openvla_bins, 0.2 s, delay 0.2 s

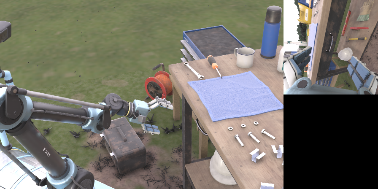R 99 101 1571, 89 23 41, -40 82 41, 120. Camera 1849, -7 -83 -55

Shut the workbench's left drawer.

done
